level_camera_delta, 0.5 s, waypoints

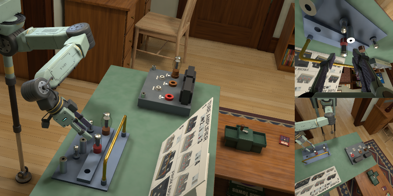R -129 830 1004, 61 77 20, -32 0 95, 50. Base. Camera 960, 6 55 83, 99 -11 0

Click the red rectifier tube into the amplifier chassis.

R541550513500501500500 B500500500
